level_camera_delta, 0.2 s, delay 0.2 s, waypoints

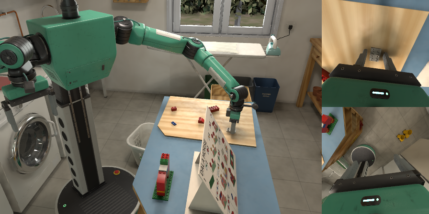R -385 427 672, 0 100 0, -71 0 -71, 110. L 369 814 1157, -1 100 1, -30 0 -95, 49. Base. Camera 840, -1 50 86, 100 2 0

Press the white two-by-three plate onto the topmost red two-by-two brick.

R500500500500500500500 L500503500501501499500 B500500500
